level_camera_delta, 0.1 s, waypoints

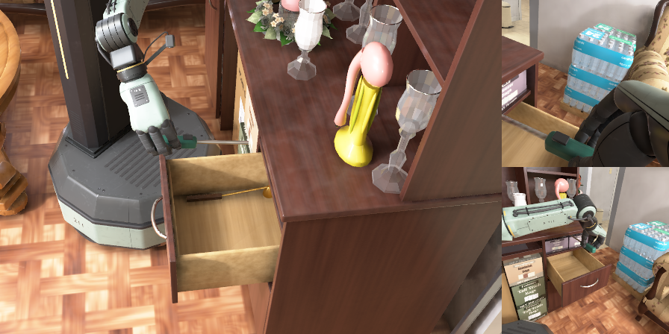R -108 1005 962, 33 94 7, 20 1 -98, 18, tips 20 33 149, 27 71 151, 5 70 149, -16 68 146. Camera 1360, 5 75 66, 100 -7 0

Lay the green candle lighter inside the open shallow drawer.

R500523500500500500485t500522494i499485495m500497499r500496498
